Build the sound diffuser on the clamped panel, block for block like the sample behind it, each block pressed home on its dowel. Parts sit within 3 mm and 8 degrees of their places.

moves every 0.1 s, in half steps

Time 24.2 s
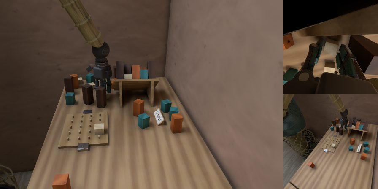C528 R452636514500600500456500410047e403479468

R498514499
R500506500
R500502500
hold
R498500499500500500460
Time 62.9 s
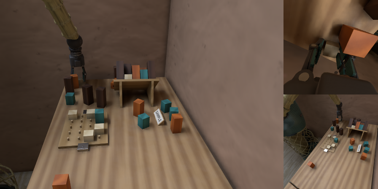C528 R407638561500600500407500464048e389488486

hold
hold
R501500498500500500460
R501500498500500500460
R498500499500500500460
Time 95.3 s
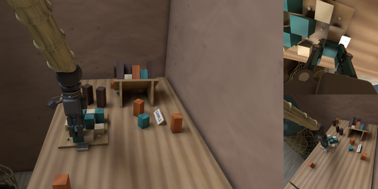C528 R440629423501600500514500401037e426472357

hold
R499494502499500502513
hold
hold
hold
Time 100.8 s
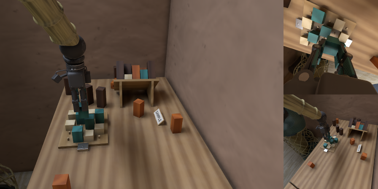C528 R440609435501600500521500402037e420467353

R404502478499516502500e468464507
R431516484
R458524490
R481518496
R494508499
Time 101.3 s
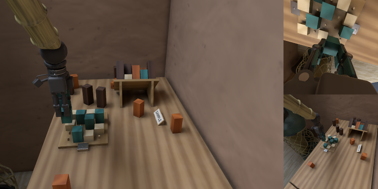C528 R427613432500600500516500401037e416461357

hold
hold
R500506500500502500500
R500518500
R500536500500502500500e522514526
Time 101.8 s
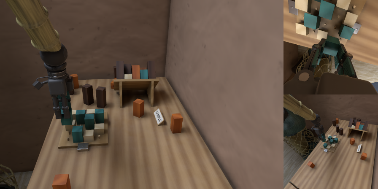C528 R427616431500600500514500401037e418462359

R500550500e530520536
R500548500
R500538500
R497528501
R497522501
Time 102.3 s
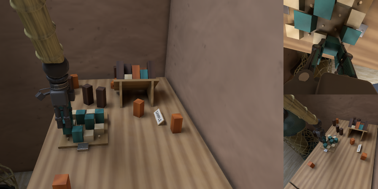C528 R427626431500600500514500401037e424466368

R499522502
R502530501
R502538501e526528508
R504540500e527530509
R504534500e521522512
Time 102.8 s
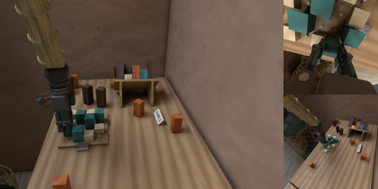C528 R427631431500600500514500401038e427469372

Re506506506
R499496502
R499482502
R497480501
R497490501
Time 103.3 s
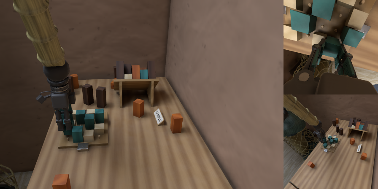C528 R427629431501600500514500401037e426468370

hold
hold
R499506502
R497510501500498500500
R497508501
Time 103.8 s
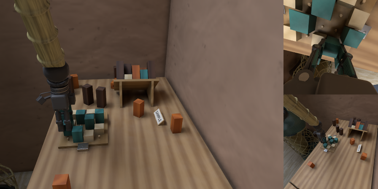C528 R427630431501600500515500401037e426468372

hold
hold
hold
R497500501502500501510
R497500501502500501509
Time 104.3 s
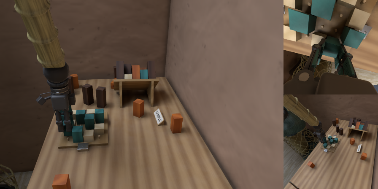C528 R427630431500600501515500401042e426468372

hold
R500500500
R502482501
R500452500e474480460
R502448501e473480455
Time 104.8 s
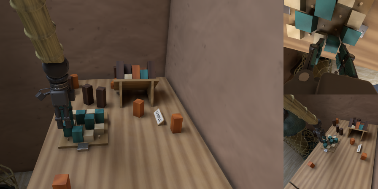C528 R427624431500600501515501401046e424466367

R510472503e489494475
R514494503e499504493
Re503504499
hold
hold
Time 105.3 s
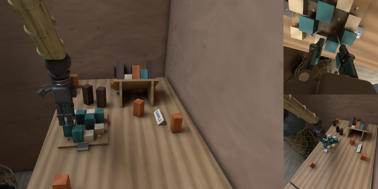C528 R429622432500600501515501401046e423465364

R499500502498500499468
hold
hold
hold
hold
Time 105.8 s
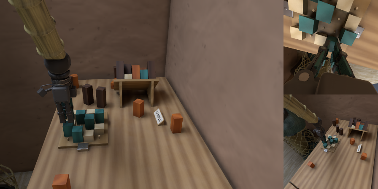C528 R429622432500600500515500401014e423465365

hold
R500504500
R500510500
R499516502
R499522502e514514512
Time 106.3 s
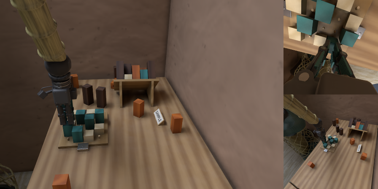C528 R429624432500600500515500401014e424466367

R500522500e513514510
R498522499e512512511
R500524500e512510516
Re511508518
hold
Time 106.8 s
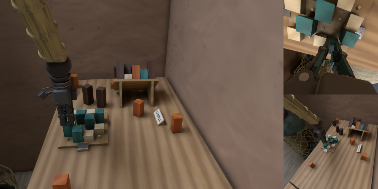C528 R429625432500600499515499401014e425467367

hold
R498508499
R500492496502500501540
R502478485502500501540
R505466471501500498540
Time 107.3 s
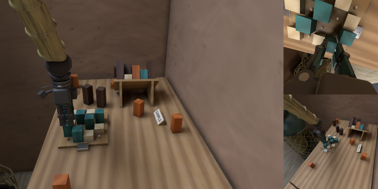C528 R430623430499600500515500401038e423466364

R512468442501500498536e465490420
R520476417500502500500e460500397
R521486402e456506392
R521492399498502499500e452506402
R521492402498502499500e448500417
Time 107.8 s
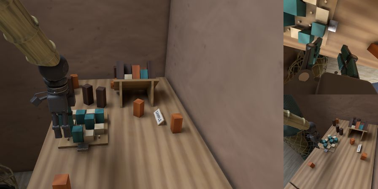C528 R434618409500600501514501401057e412466337

R521492402498502499500e446472465
R521492399e448448510
R523492398496502500500e453444526
R525492399497504498500e459452527
R524492397e465464517
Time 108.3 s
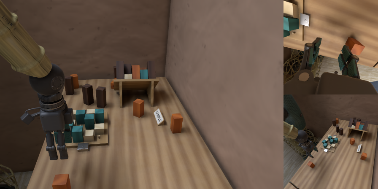C528 R441616380500600501511501401062e398457334

R523492398498502499500e473470519
R522496404e483474525
R517500427e495486520
R513502450e500494512
R506502473e504498509
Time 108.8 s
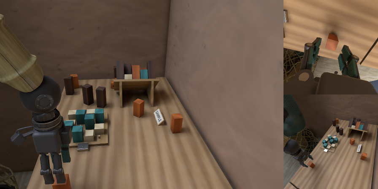C528 R445616361500600501511501401062e393452336

Re504498509
R499500502
hold
R499502502
R498516503e521502524
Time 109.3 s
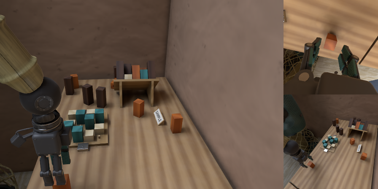C528 R445617359500600501511501401062e394452337

R498532508e541508542
R500540509e544514539
R500536504500498500486e539518525
R498526499e526514510
R498514499500500500500e516510504
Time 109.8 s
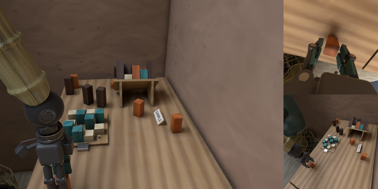C528 R445626360500600500512500401047e404455344

R499506502e507504504
R499500502e501500503
hold
R498498499500500500460
R499500502500500500460
